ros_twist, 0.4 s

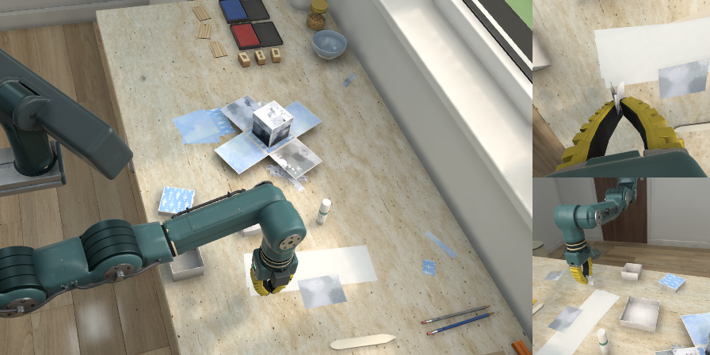R 568 -5 61, 0 0 -100, 100 -2 0, 1. Camera 272 -518 1168, 27 56 -78, 95 -30 11

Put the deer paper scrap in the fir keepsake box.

twist: {linear: {x: -0.140, y: 0.098, z: 0.056}, angular: {x: 0.00, y: 0.00, z: 0.00}}
gripper: {position: 0.004}
